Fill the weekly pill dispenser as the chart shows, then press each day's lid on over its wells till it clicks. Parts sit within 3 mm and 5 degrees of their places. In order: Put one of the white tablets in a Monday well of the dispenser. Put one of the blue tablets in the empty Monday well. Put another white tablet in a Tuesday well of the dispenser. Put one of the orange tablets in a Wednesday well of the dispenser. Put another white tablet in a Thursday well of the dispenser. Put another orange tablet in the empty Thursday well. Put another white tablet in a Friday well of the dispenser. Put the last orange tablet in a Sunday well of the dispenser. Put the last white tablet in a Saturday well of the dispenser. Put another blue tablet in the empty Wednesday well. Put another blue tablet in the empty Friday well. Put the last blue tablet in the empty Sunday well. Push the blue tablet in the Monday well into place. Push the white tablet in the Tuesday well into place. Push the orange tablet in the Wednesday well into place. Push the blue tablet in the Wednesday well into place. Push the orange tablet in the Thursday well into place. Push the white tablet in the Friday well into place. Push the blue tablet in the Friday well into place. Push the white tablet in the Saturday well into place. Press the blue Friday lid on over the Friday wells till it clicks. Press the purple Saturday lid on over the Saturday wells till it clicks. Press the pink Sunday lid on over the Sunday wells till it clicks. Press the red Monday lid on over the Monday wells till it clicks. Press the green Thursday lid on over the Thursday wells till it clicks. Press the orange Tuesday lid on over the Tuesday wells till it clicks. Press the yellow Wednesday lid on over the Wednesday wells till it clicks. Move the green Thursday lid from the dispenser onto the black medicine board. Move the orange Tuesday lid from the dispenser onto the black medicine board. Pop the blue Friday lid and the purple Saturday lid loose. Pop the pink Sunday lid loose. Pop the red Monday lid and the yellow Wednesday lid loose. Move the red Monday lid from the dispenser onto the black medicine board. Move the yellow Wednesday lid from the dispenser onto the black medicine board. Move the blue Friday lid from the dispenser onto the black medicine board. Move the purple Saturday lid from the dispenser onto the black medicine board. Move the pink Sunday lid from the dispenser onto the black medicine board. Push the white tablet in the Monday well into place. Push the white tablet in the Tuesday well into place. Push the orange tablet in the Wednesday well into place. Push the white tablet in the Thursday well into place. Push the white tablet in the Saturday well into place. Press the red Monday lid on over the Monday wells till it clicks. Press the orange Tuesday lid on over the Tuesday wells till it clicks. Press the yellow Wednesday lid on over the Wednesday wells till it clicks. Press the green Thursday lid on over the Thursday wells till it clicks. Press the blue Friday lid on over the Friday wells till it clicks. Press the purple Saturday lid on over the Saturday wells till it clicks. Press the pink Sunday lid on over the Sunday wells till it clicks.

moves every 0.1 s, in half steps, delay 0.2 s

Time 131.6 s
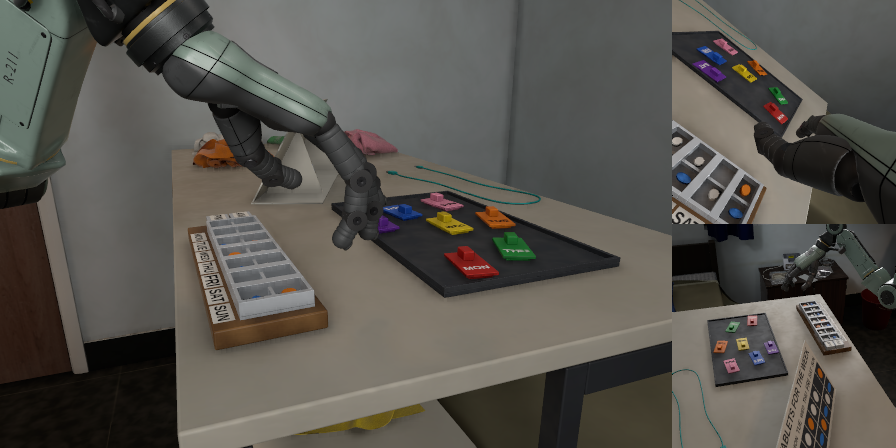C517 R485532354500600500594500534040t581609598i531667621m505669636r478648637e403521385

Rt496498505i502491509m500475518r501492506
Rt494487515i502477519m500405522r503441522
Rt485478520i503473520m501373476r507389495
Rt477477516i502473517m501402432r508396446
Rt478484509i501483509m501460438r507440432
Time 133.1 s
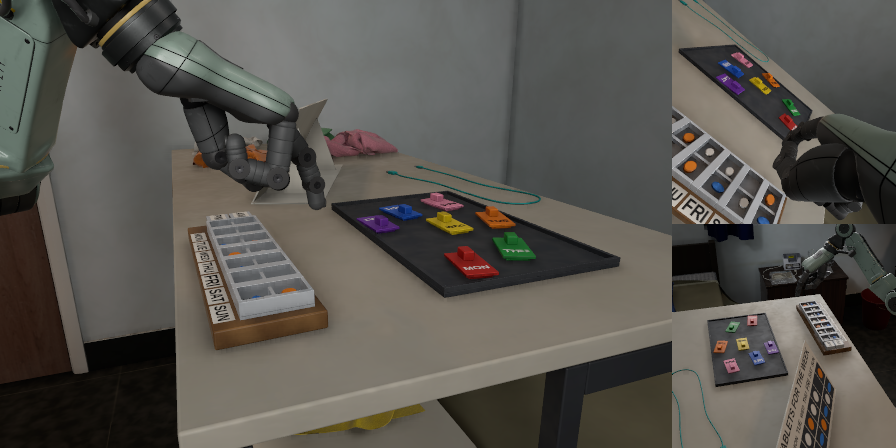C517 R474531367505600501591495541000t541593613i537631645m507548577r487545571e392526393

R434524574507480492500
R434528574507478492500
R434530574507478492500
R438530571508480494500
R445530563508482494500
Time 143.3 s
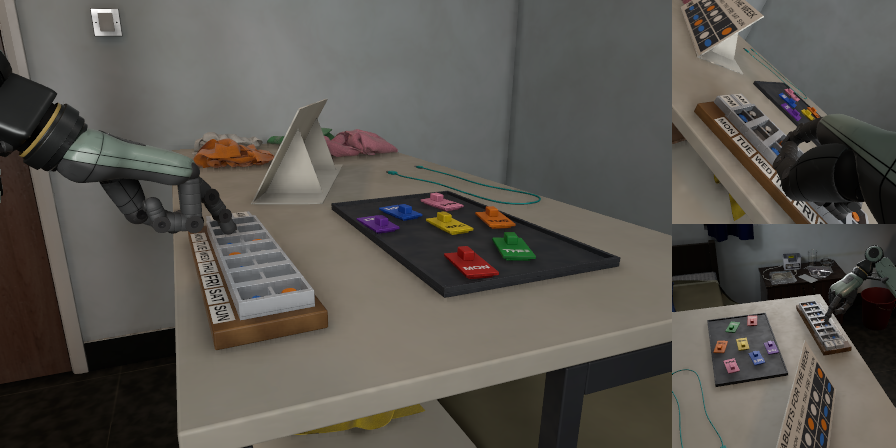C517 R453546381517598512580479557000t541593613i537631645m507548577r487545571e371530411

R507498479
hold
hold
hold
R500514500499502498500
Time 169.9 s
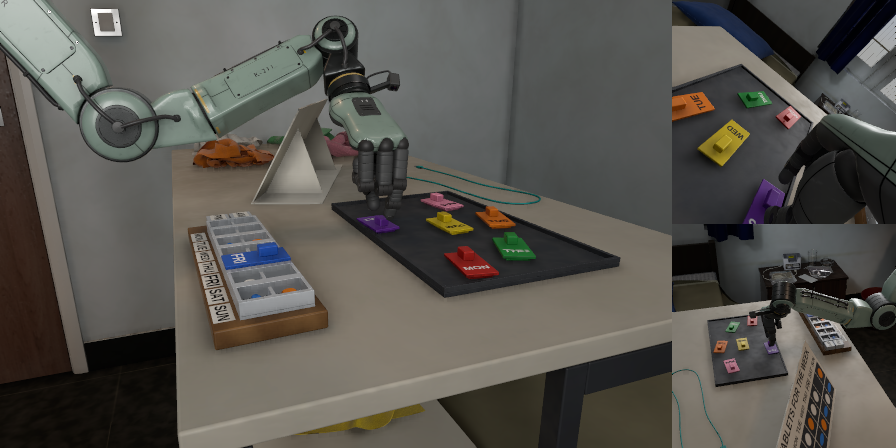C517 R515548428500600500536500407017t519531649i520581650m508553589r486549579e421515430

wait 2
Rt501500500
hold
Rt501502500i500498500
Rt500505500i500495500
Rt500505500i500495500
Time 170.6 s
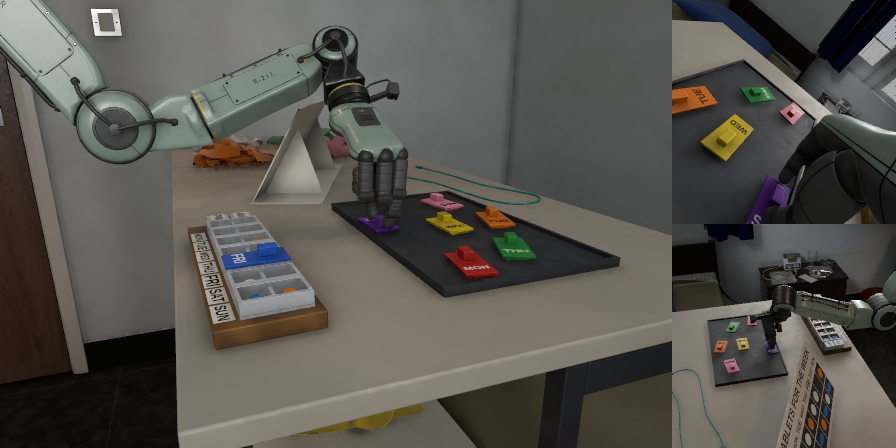C517 R515550428500600500536500407017t519531649i520581650m508553589r486549579e421515430

Rt500505500i501494500
Rt500505500i500499500
Rt500505500
Rt500503499i501495499
R500502500t501505498i502490498m500500498r500500498
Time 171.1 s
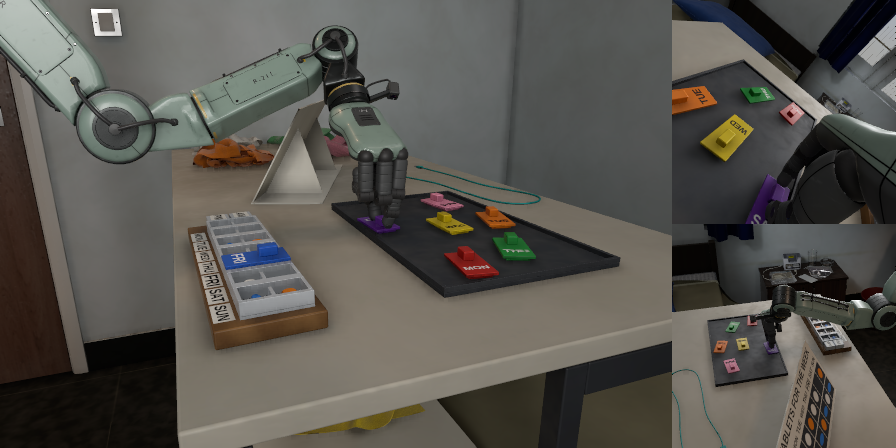C517 R515549428500600500536500407008t519538649i520578651m508553589r486549579e421515430

R500500500m500500496r500500497
R500490500t501507498r500500496
R498478497500496500500t501509498i501492498m500500496r500500497
R491468482500484500500t501511498i501491498m500500496r500500497
R480466465500472500500t501511497i501490497m500500496r500501497
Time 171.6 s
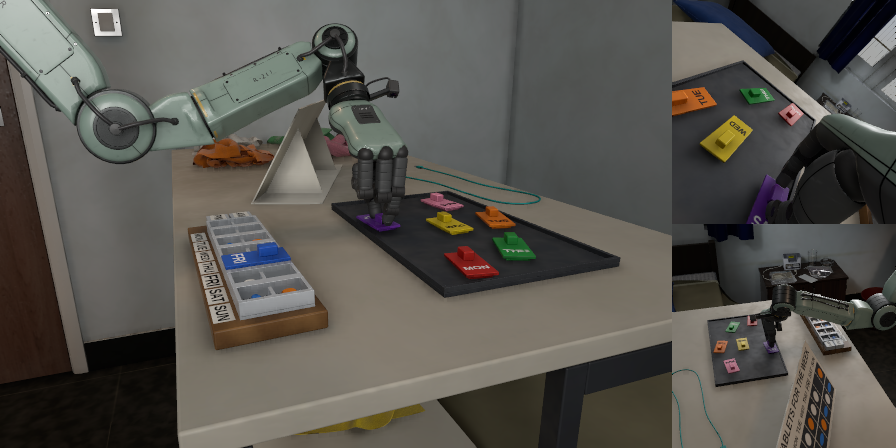C517 R515546427500600500538500408007t520538649i522574650m508553584r486549575e421515430

R476468456500464500500t501512497i501489497m500500496r500501497
R473474452500462500500t501513496i502487496r500501497
R473476452500464500500
R473478452500464500500t501515496i502486496m500500498r500501498
R472480451500462500500i502484495m500501497r500501498
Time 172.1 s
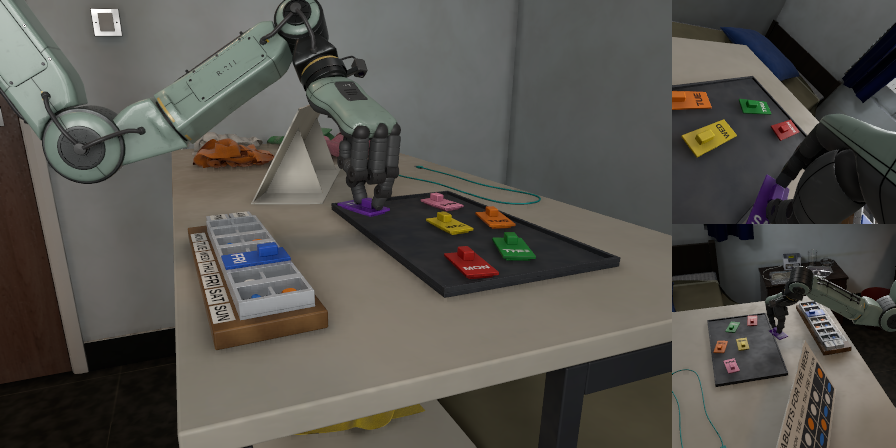C517 R508539416500600500564500423006t520538649i522574650m508553580r486550571e410521421

R471480449500462500500
R472480448500464500500
R474482450500464500500t502516495m500500499r500501498
R471486449500464500500
R471486449500464500500
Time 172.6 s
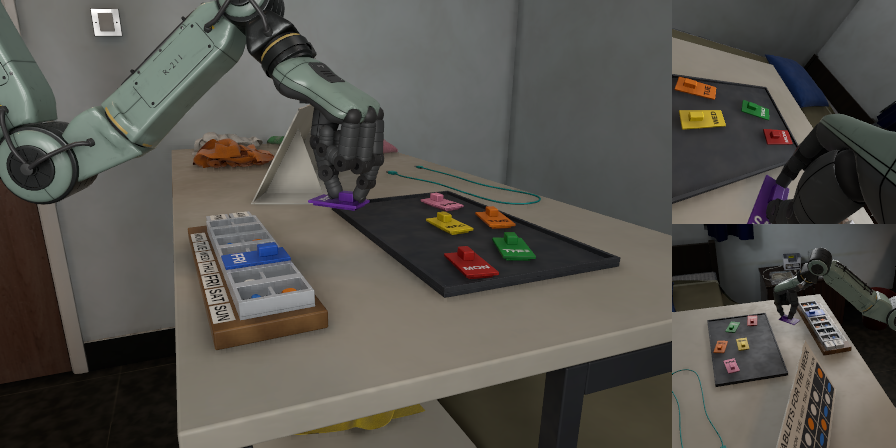C517 R500533401500600500589500454007t519538649i521574650m508554577r486552568e401525413

R469488448500462500500
R471490447500462500500
R472492448498464501500
R472496448498464501500
R471500447500464500500
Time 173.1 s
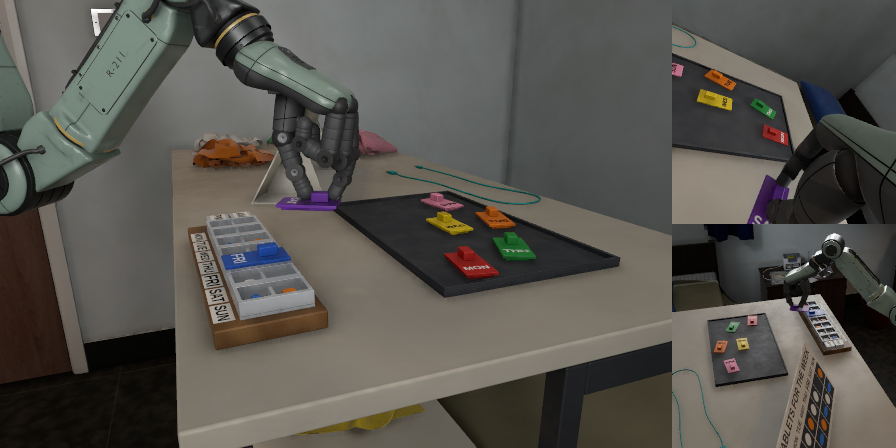C517 R492530388500600500599500485006t519539649i521574650m509554576r486552567e396526406

R469504448500464500500
R471512449500462500500
R473520452501464502500
R481526462501468502500
R486528473498474501500
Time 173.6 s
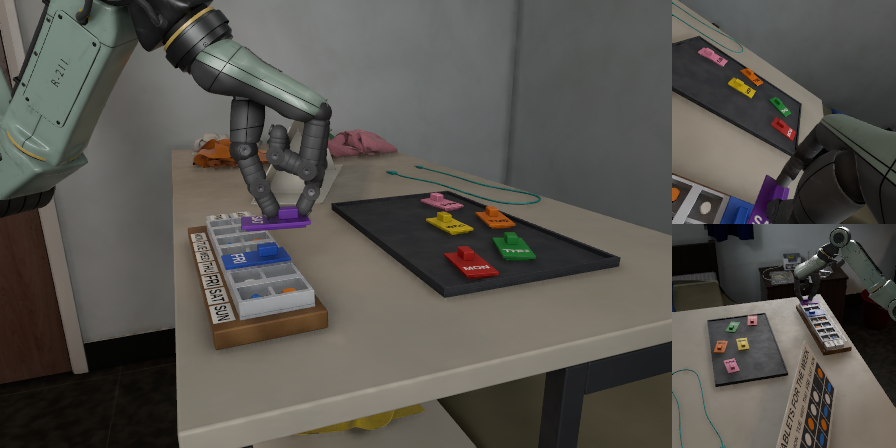C517 R483533373501600501597499524006t519539649i521574650m509554576r486552567e395526398

R493520488498486501500
hold
R500500500
R500498500500500500500
hold
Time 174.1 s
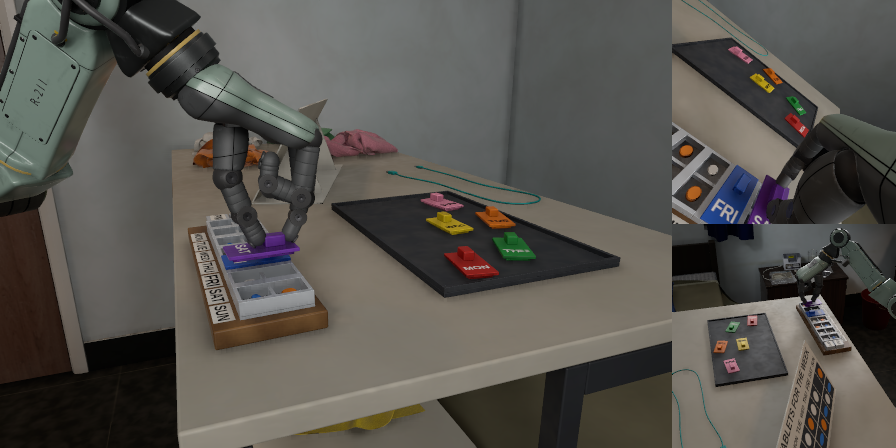C517 R482537371500600500595500533006t519539649i521574650m509554576r486552567e395526396

R500502500
R502516499500506500500
R502530499500510500500t503515496m500500499
R500526500
R498518501
R500512500
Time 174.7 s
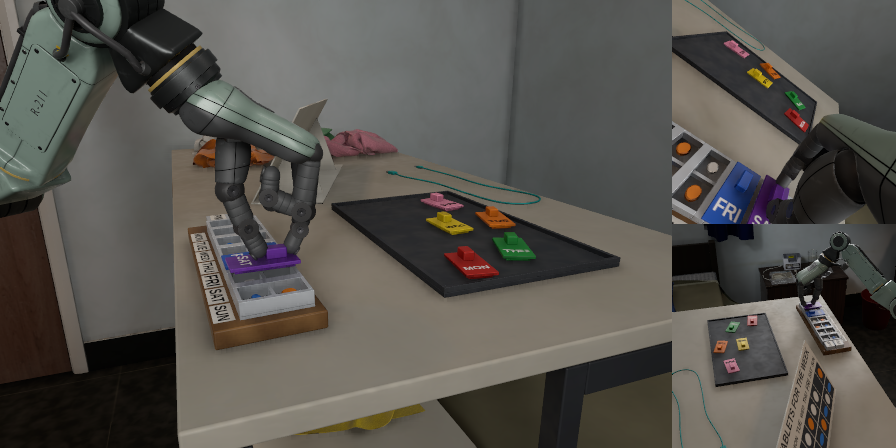C517 R482541370500600500596500529007t520538649i521574650m509554576r486552567e392527398

R500512500
R500514500
R500520500
R500526500
R500528500t501515496
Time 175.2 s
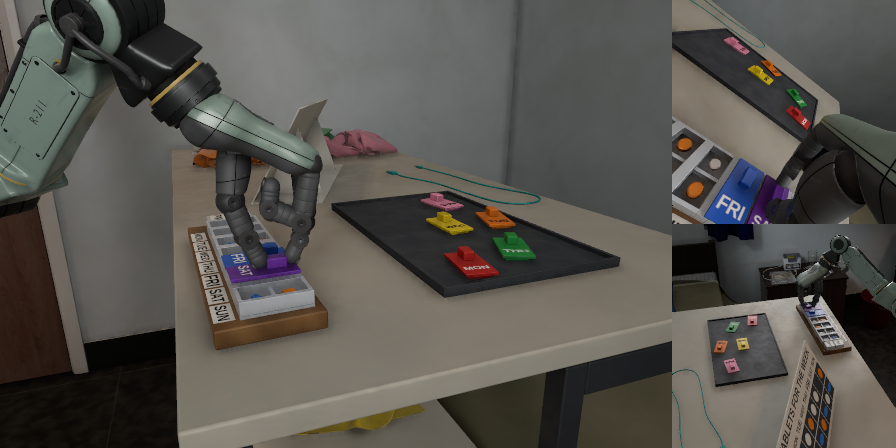C517 R482543370501600500596499529006t520538649i521574650m509554575r486552567e392527398

hold
hold
R500518500
R498510501
R498502501
R498496501
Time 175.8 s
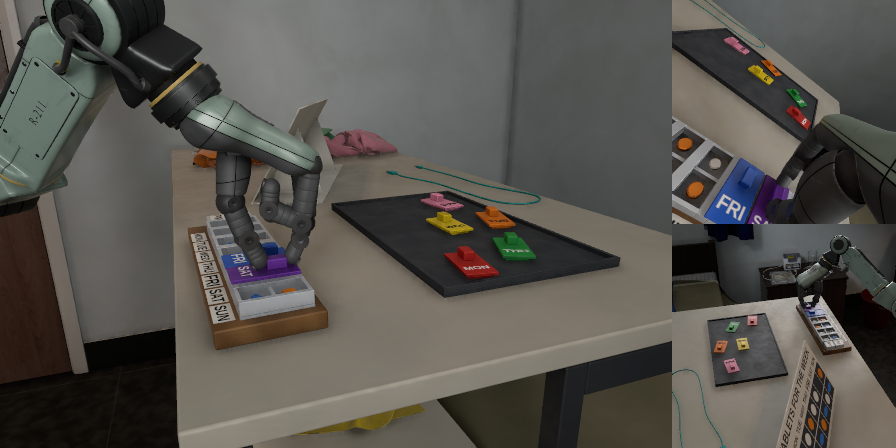C517 R482543370501600500596499529007t520538649i521573650m509554575r486552567e392527398

hold
R500496500
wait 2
R500498500t502512496i502488496
Rt501504499i501496499
Rt500499500i500501500
hold
R498488501t500499500i500501500
R500476503
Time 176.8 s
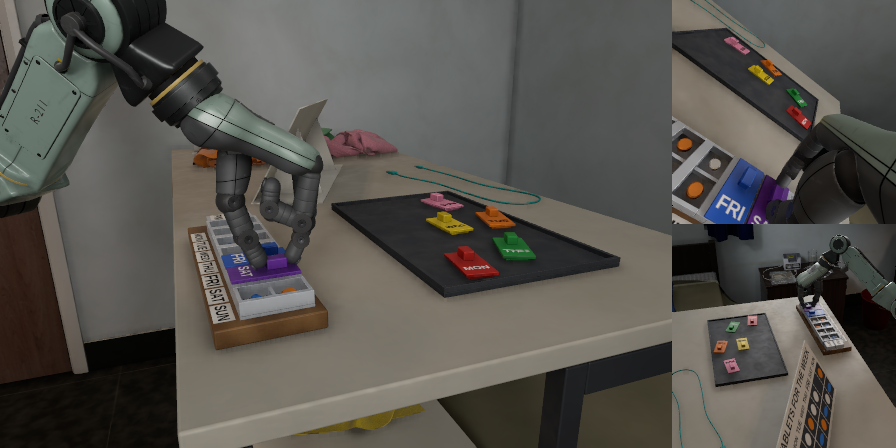C517 R482543370500600500596500529009t519536649i521575651m509554575r486552567e392527398

R511466517t500497500i499503500
R524462537500498500500t500496500i499504500m500499506r500498505
R538466559500496500500t500497500m500499505r501497508
R549472576500496500500t500499500m499499509r500498509
R554482585501496502500r500499507
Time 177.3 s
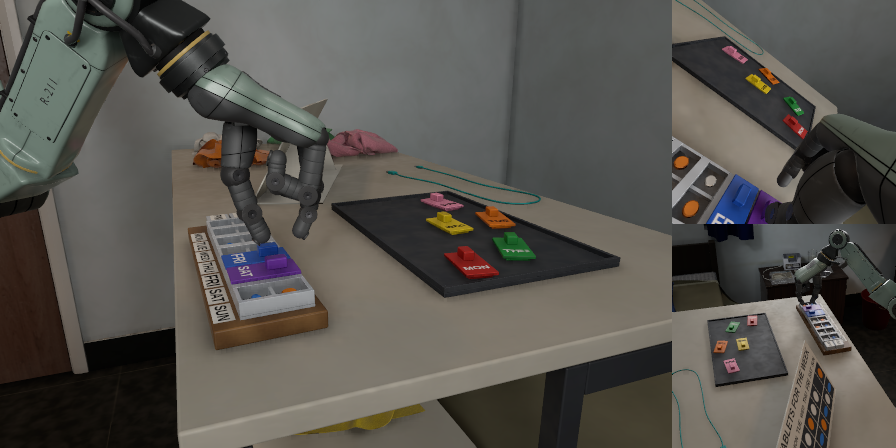C517 R486535376501600500596500530013t519533649i520579651m509553578r486550570e397525398

R558488587500494500500m500501505
R558496587m500500503r500499503
R558498587502496499500m500500503
R556502588502496499500r500500501
R556504588502496499500m500500502
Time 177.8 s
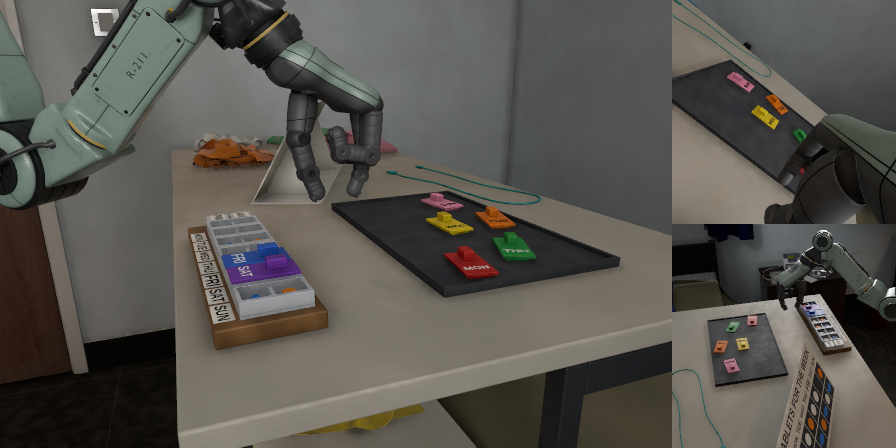C517 R501531399499600499594501533014t519533649i520580651m508553587r486548579e408522404

R555508587502496499500m500500502
R556508585500496497500
R558510587500496497500
R558512587500496497500
R556514585500496497500
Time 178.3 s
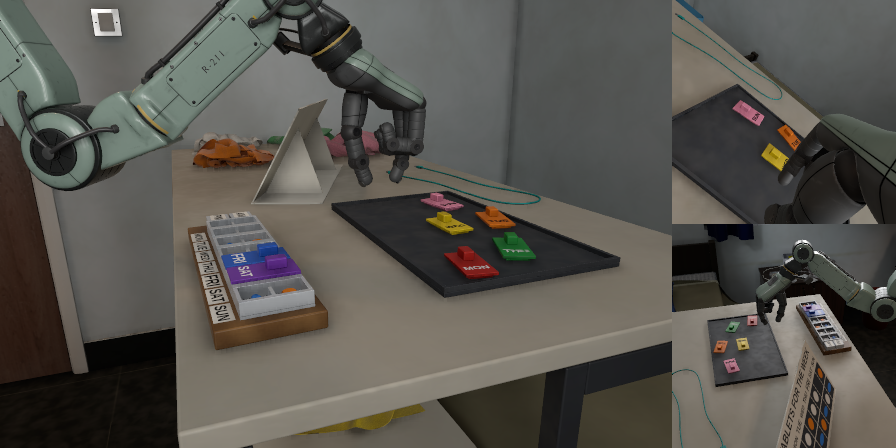C517 R517533424499600500593501537014t519533649i520580651m508552589r486548580e418518412

R556514585502496499500
R556516585502496499500
R555520584500496497500
R552520576500496497500
R544520567500496497500
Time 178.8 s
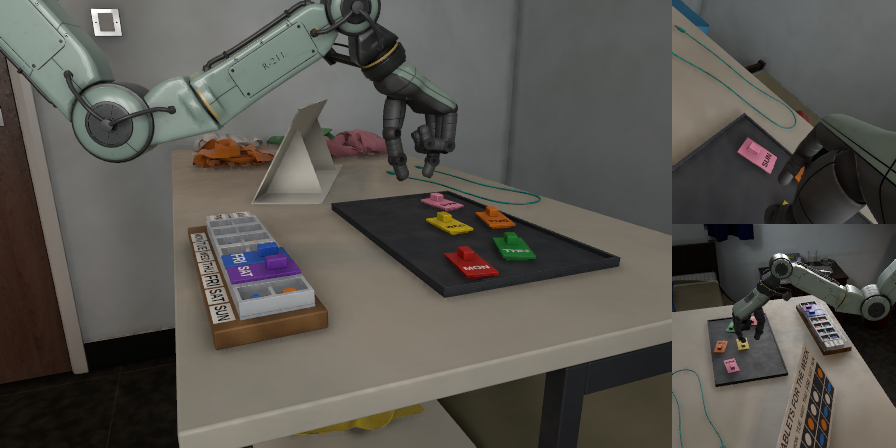C517 R533537448499600500591501541014t519533649i520580651m508552590r486548580e430510422

R534518550
R523516533503498498500
R512508516
hold
hold
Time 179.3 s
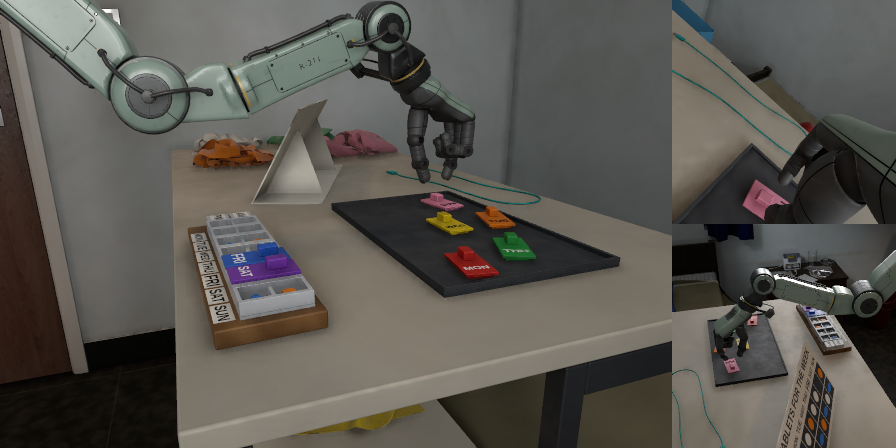C517 R543542463499600500590501544014t519533649i520580651m508552590r486548580e436504427

hold
R502518499
R502534499497500500500
R500536497
R500528500
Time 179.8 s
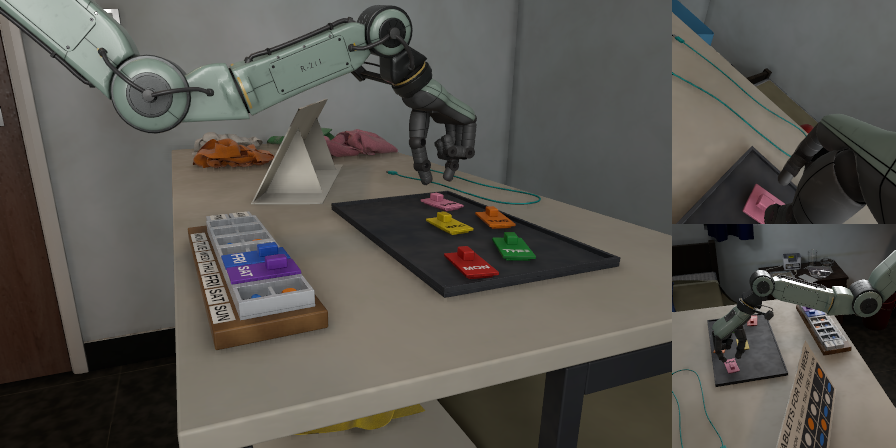C517 R543544463500600500590500544014t519533649i520580651m508552590r486548580e436505427

R500520500
R500510500
hold
R499502498
hold
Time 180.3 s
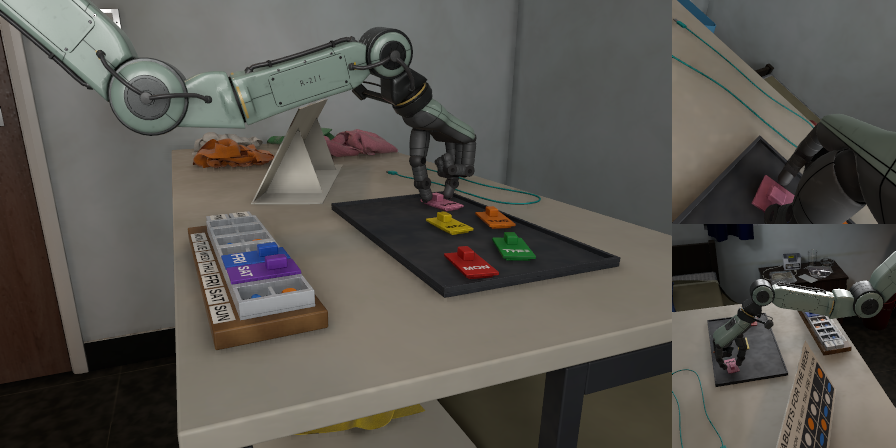C517 R543550463500600499590500544014t519533649i520580651m508552590r486548580e435505427

R500500500
Rt500503500i500496500
Rt501506500i501493500
Rt500506500i501493500
Rt500505500i501493500
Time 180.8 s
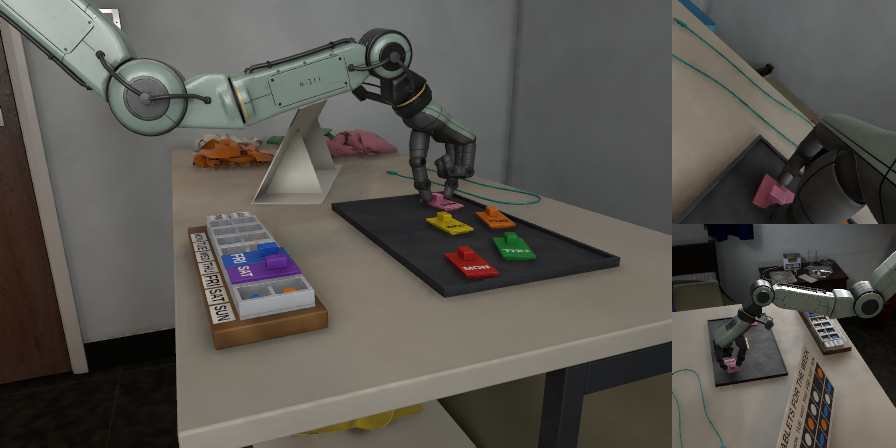C517 R543550462500600499590500544010t519536649i521577651m508552590r486548580e435505427

Rt500500499i501493500
Rt501504498i501494498
Rt501511497i501490496m500500497r500500497
Rt501518495i502485494m500499496r500500496
R500498500t502518495
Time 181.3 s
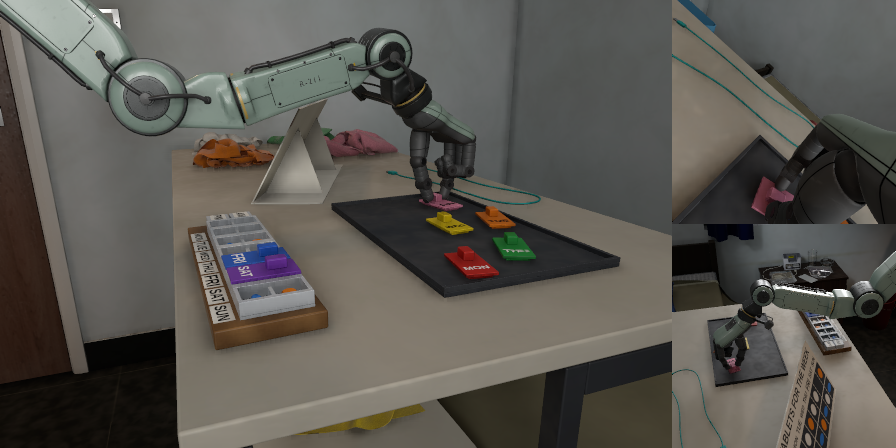C517 R543550462500600499590500544007t519536649i521572651m508552589r486549579e435505427

R500488500m500500496r500500497
R498476497500502500500m500500496r500500497
R489464483500512500500m500500496r500500497
R480456465500522500500m500500496r500501497
R470456445500530500500m500500496r500501497
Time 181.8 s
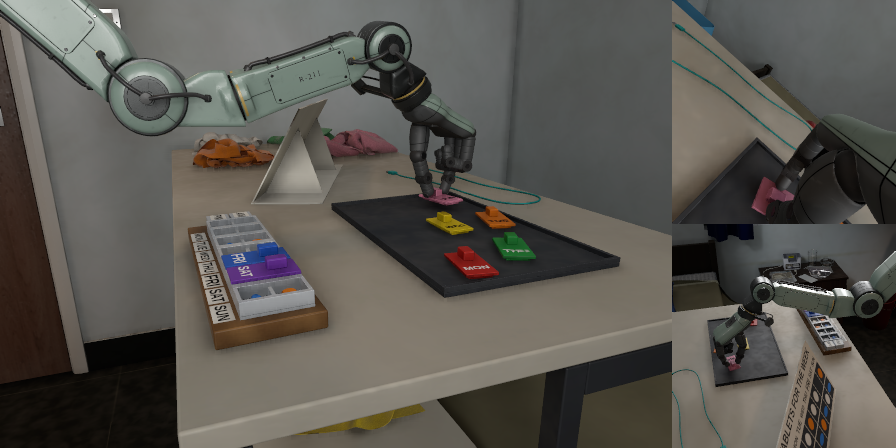C517 R542545461500600499592500540006t519537649i521572651m508552583r486549573e434506427

R463460433500534500500
R459466425501536502500m500500497r500501497
R457472422500536503500
R457476422498536501500m500501498r500501498
R456480420498536501500
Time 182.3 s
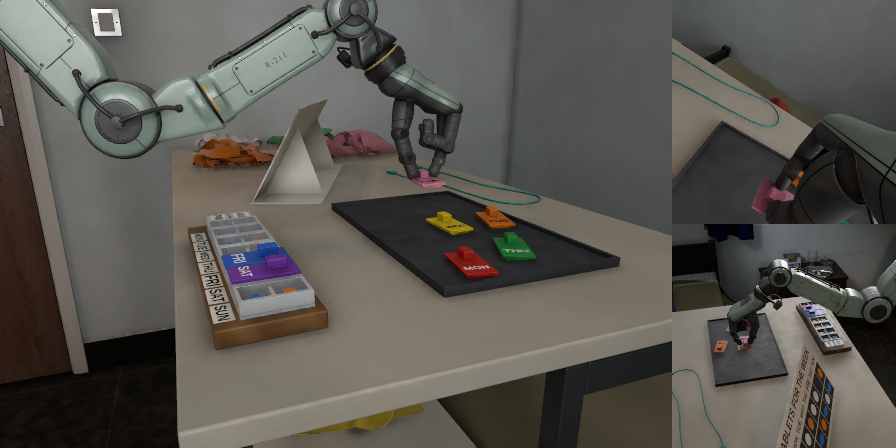C517 R532535443501600500600499510007t519537649i521572651m508552578r486550569e425513422

R456482420500536503500m500502499r500501499
R455484419500538503500
R455486419498538501500
R455490419498536501500
R456492418498536501500
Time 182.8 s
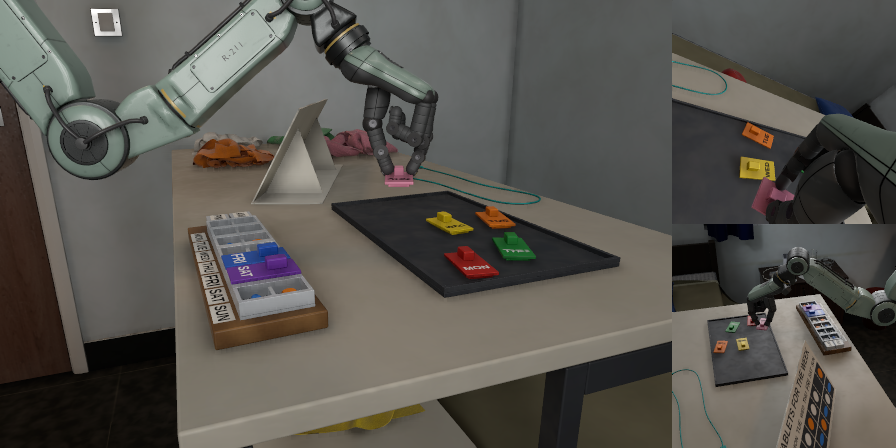C517 R519530421501600500597499475008t519537649i521572651m508554576r486551568e416519417

R456492418498536501500
R456494420500536503500
R455498419500536503500
R455498419498536501500
R453500417498536501500
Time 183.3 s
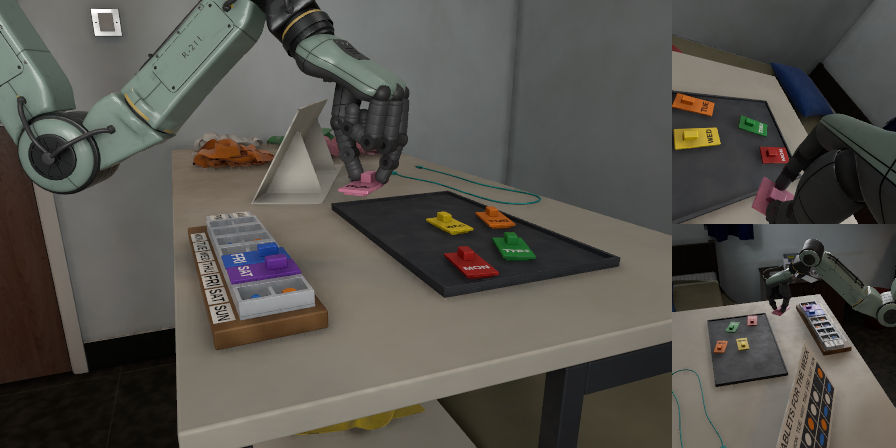C517 R506528397501600501581500441008t519537649i521572651m508554576r486551568e410522413

R455504416498536501500
R456508418498538501500
R456512420498538501500
R456516420498536501500
R458522424498534501500
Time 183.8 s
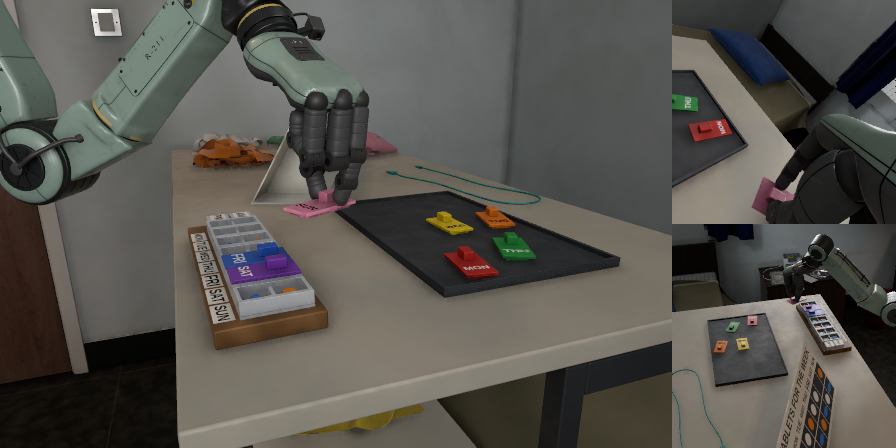C517 R494529377501600501559500419008t519537649i521572651m508554576r486551568e404524408

R463528433498532501500
R471530449498526501500
R481528466498518501500
R492516483498510501500
hold
